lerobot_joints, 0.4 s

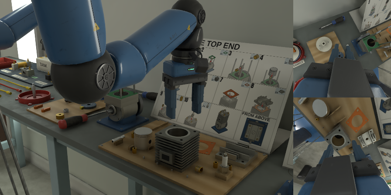R joints -4 3 105 0 -108 -62, 452 -189 135, 1 1 -100, 91 -40 1, 62. L joints 24 10 96 36 -84 -57, 578 295 190, 54 -40 -74, -60 -80 0, 24. Torso joints 798. Base. Camera -175 -603 415, 72 61 -31, 65 -76 0
{"right_j1.pos": -3.8, "right_j2.pos": 3.1, "right_j3.pos": 105.3, "right_j4.pos": 0.4, "right_j5.pos": -107.6, "right_j6.pos": -62.2, "right_grip.pos": 66, "left_j1.pos": 24.0, "left_j2.pos": 9.9, "left_j3.pos": 96.3, "left_j4.pos": 35.9, "left_j5.pos": -83.8, "left_j6.pos": -57.5, "left_grip.pos": 25, "t1.pos": 797.6, "forward.pos": 0.0, "left.pos": 0.0, "turn_left.pos": 0.0}

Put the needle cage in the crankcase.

{"right_j1.pos": 7.5, "right_j2.pos": -0.5, "right_j3.pos": 101.0, "right_j4.pos": -0.1, "right_j5.pos": -100.6, "right_j6.pos": -90.8, "right_grip.pos": 60, "left_j1.pos": 24.0, "left_j2.pos": 9.9, "left_j3.pos": 96.2, "left_j4.pos": 35.9, "left_j5.pos": -83.7, "left_j6.pos": -57.5, "left_grip.pos": 25, "t1.pos": 797.6, "forward.pos": -0.1, "left.pos": -0.2, "turn_left.pos": 0.0}
